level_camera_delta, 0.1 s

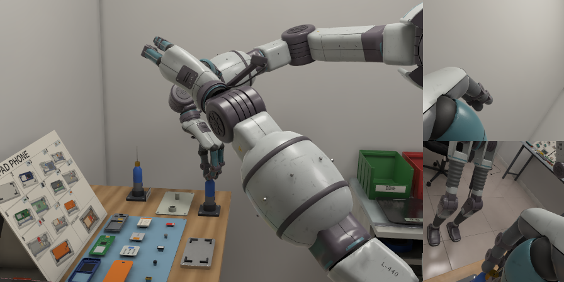R 3 502 1451, 1 100 2, 59 1 -80, 4, tips 20 44 153, 34 70 155, 9 68 154. L -51 116 1069, -1 0 100, 91 42 1, 119, tips 21 14 152, 30 -130 154, 6 -130 154. Base. Camera 630, 0 27 96, 100 -2 0

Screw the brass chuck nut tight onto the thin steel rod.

R502499501499552502496t502510498i499495498m500498499 L500499500500500500500 B500500500
